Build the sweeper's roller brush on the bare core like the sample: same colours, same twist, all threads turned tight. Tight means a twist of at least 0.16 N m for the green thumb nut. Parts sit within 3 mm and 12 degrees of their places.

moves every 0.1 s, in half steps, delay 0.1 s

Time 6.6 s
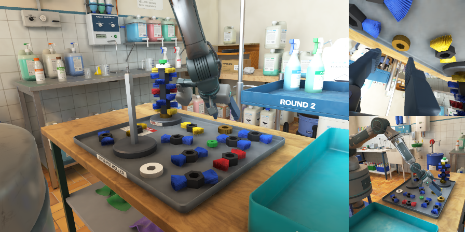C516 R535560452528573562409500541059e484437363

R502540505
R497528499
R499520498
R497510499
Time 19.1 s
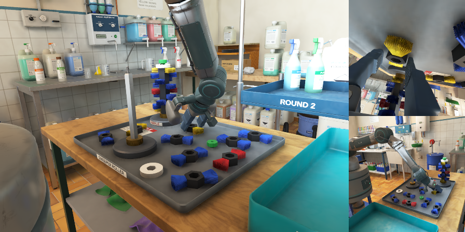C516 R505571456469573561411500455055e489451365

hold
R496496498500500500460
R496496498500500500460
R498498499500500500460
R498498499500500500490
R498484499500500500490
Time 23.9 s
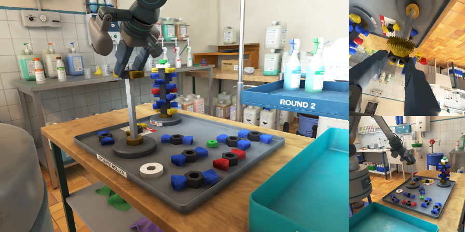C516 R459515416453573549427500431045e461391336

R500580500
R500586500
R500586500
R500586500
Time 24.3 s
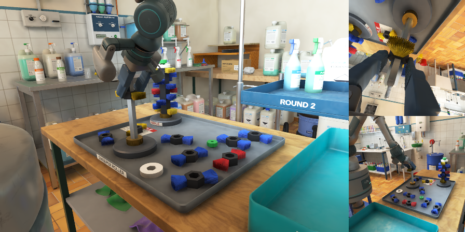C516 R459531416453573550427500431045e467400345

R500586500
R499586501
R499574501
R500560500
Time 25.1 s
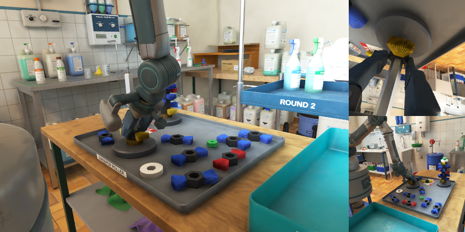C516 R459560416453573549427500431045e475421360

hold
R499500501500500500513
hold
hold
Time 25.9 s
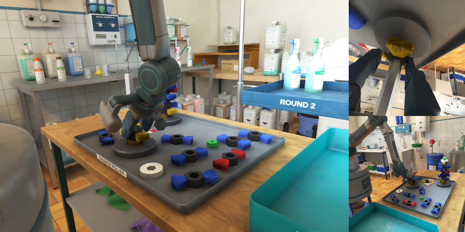C516 R459559416453573549427499431058e475422360

R521450475500498500500
R535456478500492500500
R555464481500484500500
R574476489500478500500
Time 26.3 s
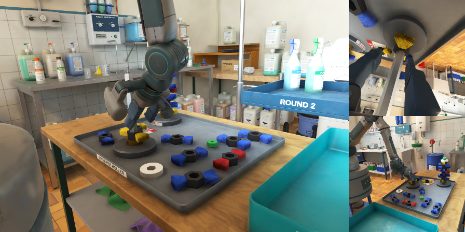C516 R464550411451573548430500429058e477414354

R588484500500472500500
R594496514500466500500
R592508531500464500500
R584518540499464498500
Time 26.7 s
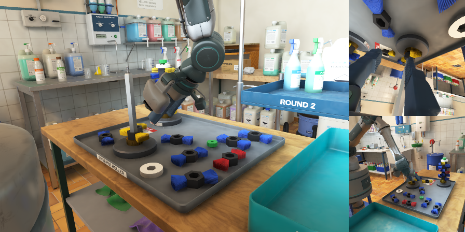C516 R483548413442573536447500415058e486419350

R575522542501466497500
R561520537501470497500
R542514528502478499500
R521508518502488499500
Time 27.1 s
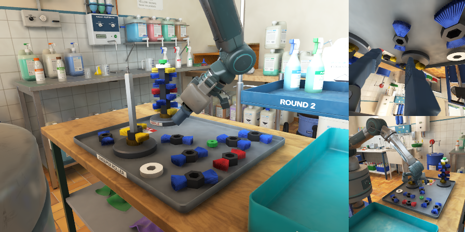C516 R498553421435573521468499405058e494437355

R506502506
hold
hold
hold
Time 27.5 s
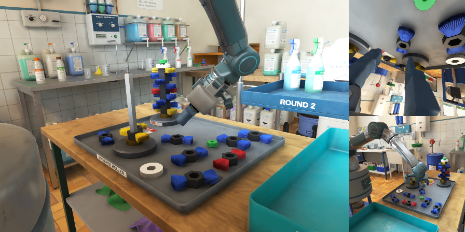C516 R500554422434573520471500404058e496442357

hold
R498498499500498500500
R496496501
hold
R496496501
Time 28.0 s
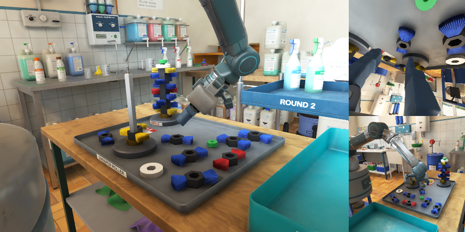C516 R500554423434573519472500404058e496442357

hold
hold
R484514501500500500497
R471532502
R464548504
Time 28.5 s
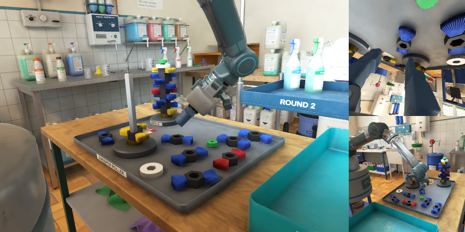C516 R498556423434573519472500404058e495443358

R466552505
R478548502
R489538499
R498528499
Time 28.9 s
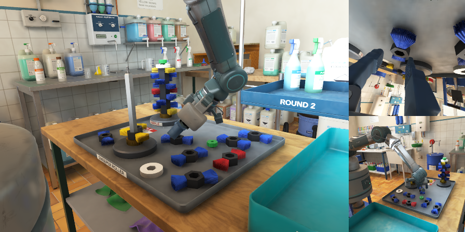C516 R493566424434573519472500404055e494449361

R498520499
R498510499
R498502499
hold
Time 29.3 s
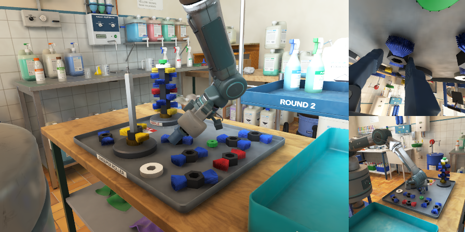C516 R493570424434573519472500404055e495453362

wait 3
R499496496
hold
hold
R498498499
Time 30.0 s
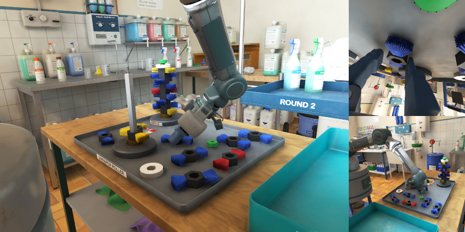C516 R493570424434573519472500404055e495452361

hold
R498498499499502498460
R498498499499502498460
R498496499500500500460
R498496501500500500460
R498492501500500500490
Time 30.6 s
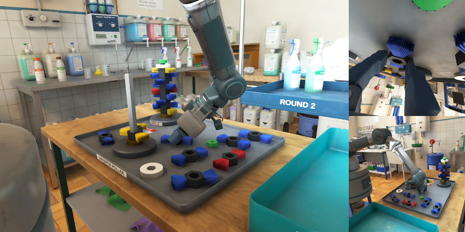C516 R493570424435573519471500404045e495452361

R498470499500500500490
R497442497502498499490
R493412496
R486396494500494500500
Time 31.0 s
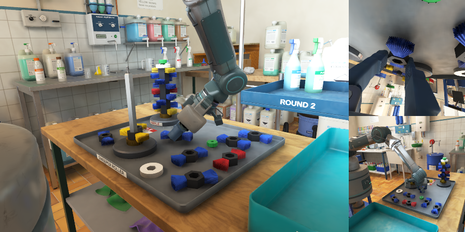C516 R493565424435573520471500404045e494447361

R479386493498492501500
R477384492498490501500
R475384492500490502500
R475384490500488502500
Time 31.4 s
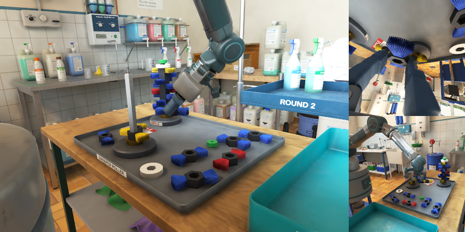C516 R490543423434574517476500403045e489430357

R475384489500486502500
R473384489500484500500
R469386487500482500500
R465392483498480500500
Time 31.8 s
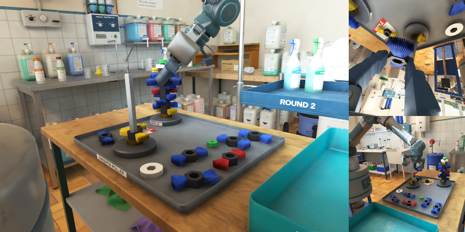C516 R485520421433573511485501401045e482416352

R462414480498474502500
R456444477500470502500
R439472476500466502500
R427490472500464500500
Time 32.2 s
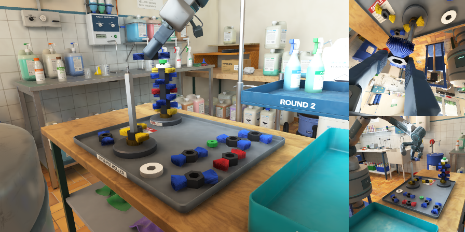C516 R478502417432573499502500400045e475408349

R430502473500470500500
R447504479500480500500
R470504487
hold
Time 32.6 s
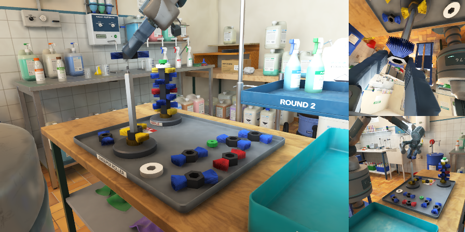C516 R466501413434573486521500402045e468405350

hold
hold
hold
R496516499
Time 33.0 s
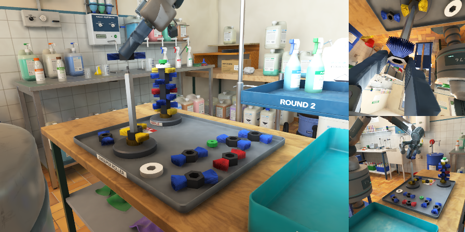C516 R464502412434573484523500403045e467405350

R494536500
R496544501500502500500
R498538500
R499528498
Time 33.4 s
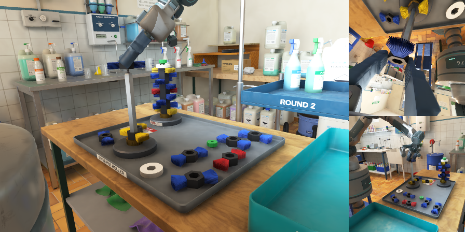C516 R463509412433573484523500403045e468407353

R499522498500500498500
R498524500
R496540501
R496560501
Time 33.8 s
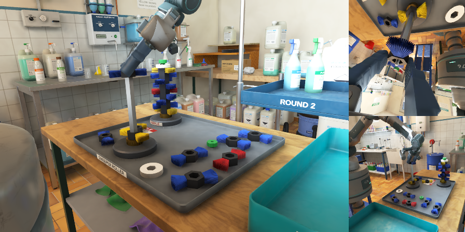C516 R463515412434574485522500403045e469410354

R496578501
R496590501
R496594501
R496594501
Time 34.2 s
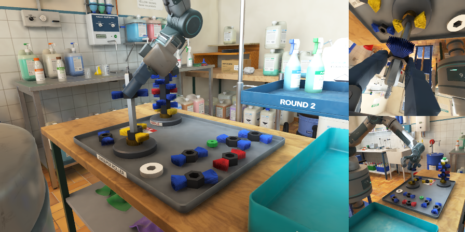C516 R463531412434573484523500403045e472418359

R496592501
R496582501
R496568501
R496548501
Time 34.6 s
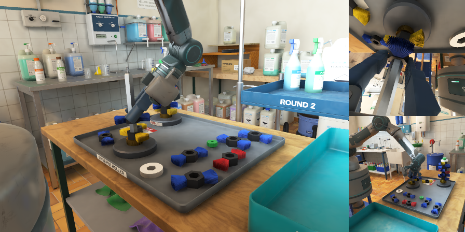C516 R463549412434573484523500403045e475430365

R496532501
R496514501
hold
hold
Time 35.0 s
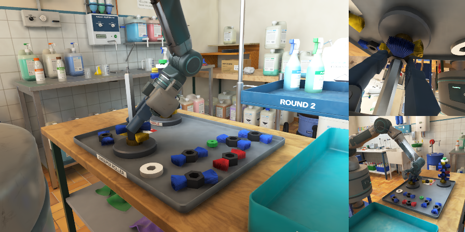C516 R463555412434573485522500403045e476435367

R496500501500500500513
hold
hold
hold
R501488502
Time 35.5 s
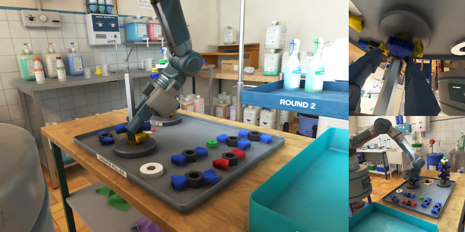C516 R463555412434573484522500403058e476435367

R511470498
R521454499502502499500
R529448501502506500500
R537458500500514500500
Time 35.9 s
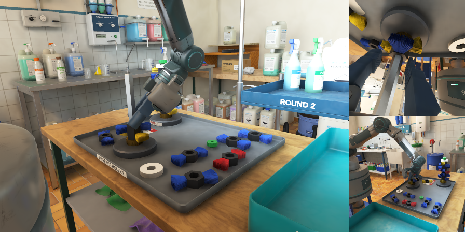C516 R465551412434574485522500402058e477432366

R545470500500526500500
R555478500500534500500
R565482499500536502500
R572488501500538500500
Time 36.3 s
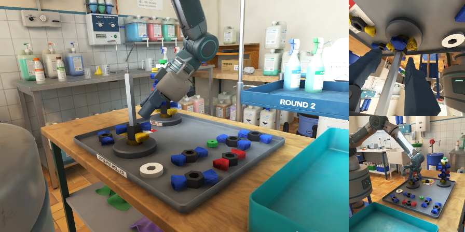C516 R475544412432574496506500400058e482427360

R578494500500538500500
R586500500500538500500
R597506501502538500500
R604512501502540500500
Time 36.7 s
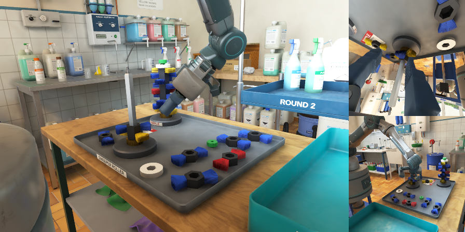C516 R489543413433573512482500402058e491427353

R608518501500540500500
R608522499500538500500
R607522500500538500500
R606524498502538499500
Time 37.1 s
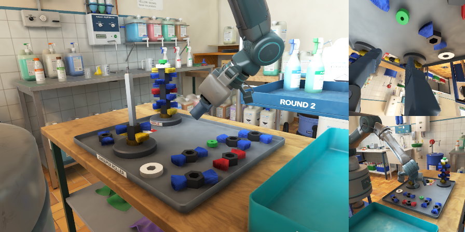C516 R514547413440573532453500412058e501433347

R603524499501538497500
R590522499500534497500
R567516499500524500500
R538510500500514500500
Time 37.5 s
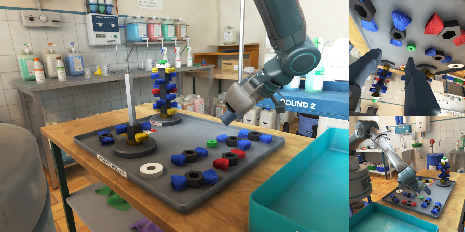C516 R535553413450573547432500427058e510441341

R514502500
R500498500500502497500
R496496499
hold
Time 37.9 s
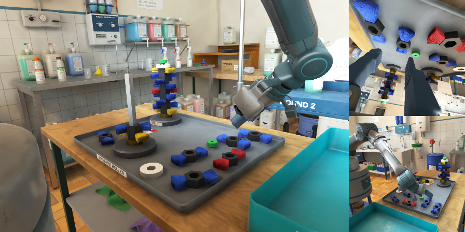C516 R540554413453573549427500432058e512444340

R492506503500500500497
R482522513
R474538519
R471548522
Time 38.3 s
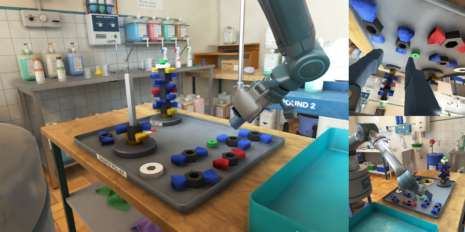C516 R539556414453573549427499432055e511445341

R476548516
R487544507
R496534502501502499500
R499526499
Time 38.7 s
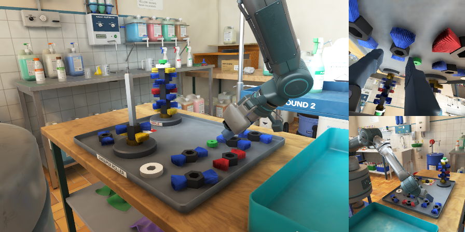C516 R535566418453573549427499431055e511452345

R497516497
hold
hold
hold
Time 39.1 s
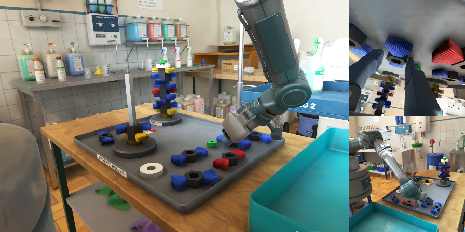C516 R535571418454573550427500432055e511455345

R497496500500500500460
R497496500500500500460
R497496500500500500460
R497498497500500500490
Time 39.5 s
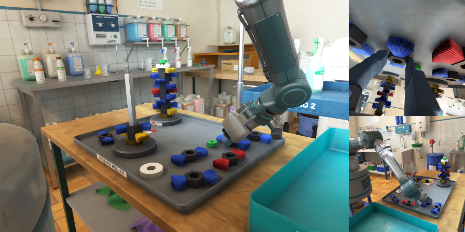C516 R535571418454573550427500432045e511455345

R497484497500500500490
R497460497500500500490
R491438497501504499500
R480432495500510500500
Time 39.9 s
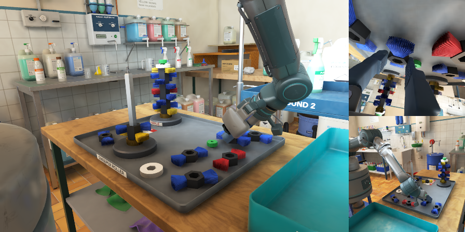C516 R535566418454573550426500432045e511452344

R463430493500518500500
R447430491500526500500
R436428489500532500500
R432428488499536502500
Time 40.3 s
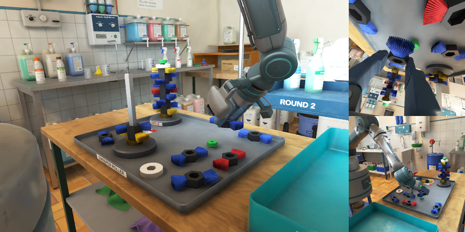C516 R527552416463573557417501445045e505433342

R430428486499536502500
R431428485499536502500
R429426487502536501500
R430424489502536501500
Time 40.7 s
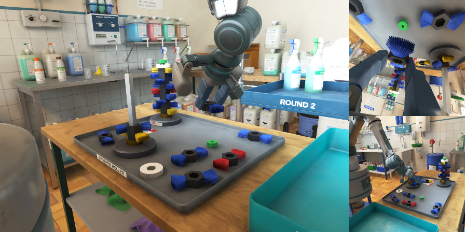C516 R513537413479573565405500469045e492411338

R428424491500536500500
R428424494500536502500
R428426495500536502500
R432428498500534500500
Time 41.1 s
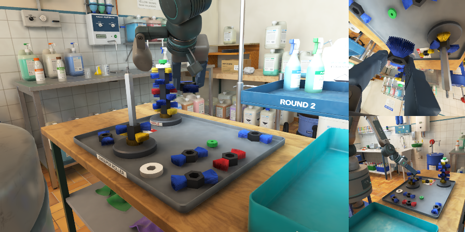C516 R499522412497573568400500495045e473394332

R434432503500530500500
R436440506502526500500
R439450510502522502500
R443460514500518502500
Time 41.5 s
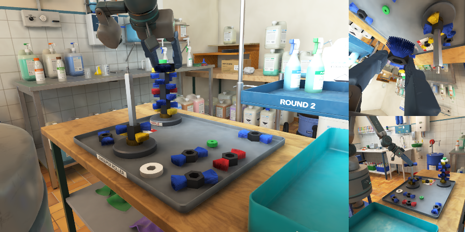C516 R487511412510573567401501514045e455383324

R448468515500514502500
R450476517500510500500
R452480516502506500500
R451486517502504501500
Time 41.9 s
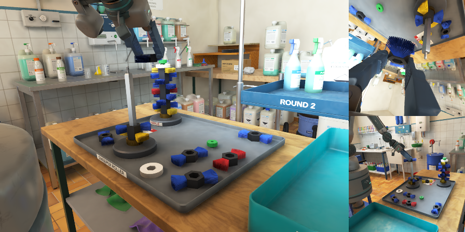C516 R475504416518573566403501526045e445379321

R451488517501504502500
R448492521500504500500
R450494521
R455498517
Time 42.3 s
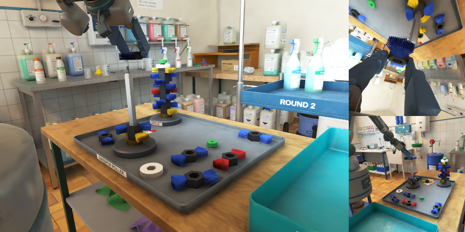C516 R465502420520573565404500528045e440379321

R468496512
R485496505
hold
R501498498
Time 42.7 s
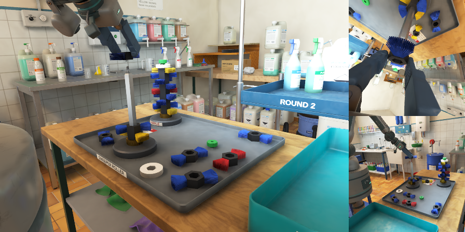C516 R460502423520573565404500528045e438379322

hold
R501508498
R503526497498502501500
R503538497
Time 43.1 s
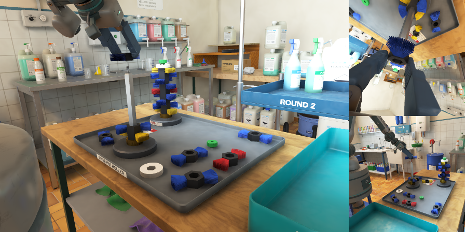C516 R460503423520573565404500528045e438380323

R504540499
R501532498
R501522496
R501520496
